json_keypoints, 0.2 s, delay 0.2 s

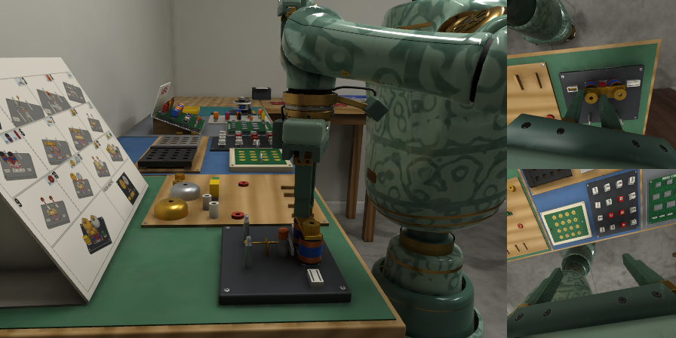R 332 -245 302, 0 0 -100, 0 -100 0, 110. L 386 376 72, 0 0 -100, 32 95 0, 29. Base. Camera 488 893 266, -6 -96 -27, -100 6 1
{"right": {"points": [331.7, -244.9, 422.2, 331.6, -179.8, 302.2, 331.5, -309.8, 302.2]}, "left": {"points": [385.5, 375.2, 191.6, 393.6, 398.7, 71.8, 377.9, 352.7, 71.5]}, "base": [0.0, 0.0, 0.000]}

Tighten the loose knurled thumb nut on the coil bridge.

{"right": {"points": [331.7, -244.9, 422.1, 331.7, -179.9, 302.1, 331.7, -309.9, 302.1]}, "left": {"points": [385.6, 376.0, 192.4, 391.9, 393.6, 72.5, 379.5, 359.1, 72.4]}, "base": [0.2, 0.0, 0.000]}
